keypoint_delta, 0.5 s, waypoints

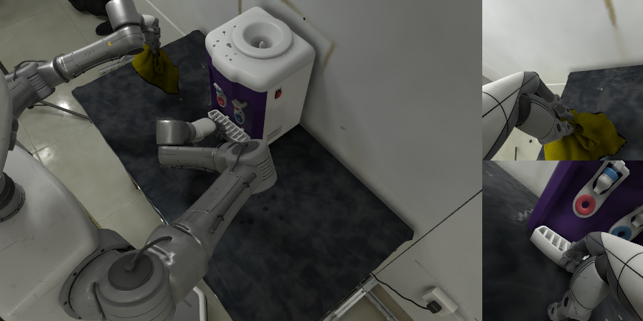R -105 1061 732, 10 99 9, 76 -14 64, 65, tips 12 10 134, 25 92 135, 7 90 135, -11 93 132. L -278 848 957, 0 100 0, -16 0 -99, 2, tips 17 -39 135, 26 -53 136, 8 -61 137, -12 -52 131. Base. Camera 1088, 1 85 52, 100 -1 0

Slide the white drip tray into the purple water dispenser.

R510500508496501496502500503t500500500i500500500m499505501r500500500 L501500500499500504497500495t505462482i493522489m497515493r500501500 B500500500
